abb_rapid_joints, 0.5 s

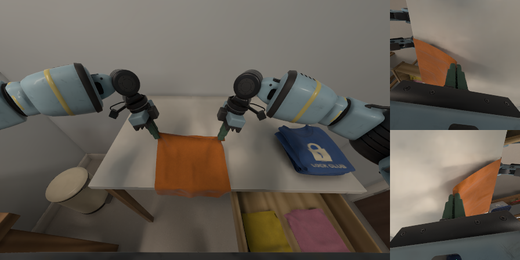R joints 113 31 -83 91 97 -85 -31, 532 -100 917, -9 24 -97, -100 -1 9, 2. L joints 125 37 -100 90 110 -76 -40, 536 147 919, -11 -26 -96, 99 -1 -11, 2. Torso joints 386. Base. Head 0 46. Camera 202 0 1291, 70 0 -72, 0 -100 0
T_ROB_R: MoveAbsJ [113.5,31.1,-82.8,90.7,97.2,-85.1,-30.6], vmax, fine, tool0;
T_ROB_R: g_MoveTo 2.2;
T_ROB_L: MoveAbsJ [125.4,36.8,-100.0,90.4,110.2,-76.1,-39.6], vmax, fine, tool0;
T_ROB_L: g_MoveTo 1.8;
Set_torso [386.5];
Set_base [0.0,0.0,0.0];
Set_head [0.0,45.9];

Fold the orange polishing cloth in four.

T_ROB_R: MoveAbsJ [112.7,24.3,-84.6,73.1,97.1,-84.2,-41.7], vmax, fine, tool0;
T_ROB_R: g_MoveTo 5.2;
T_ROB_L: MoveAbsJ [120.8,28.9,-99.0,72.1,110.4,-77.8,-49.8], vmax, fine, tool0;
T_ROB_L: g_MoveTo 0.0;
Set_head [-0.1,45.9];
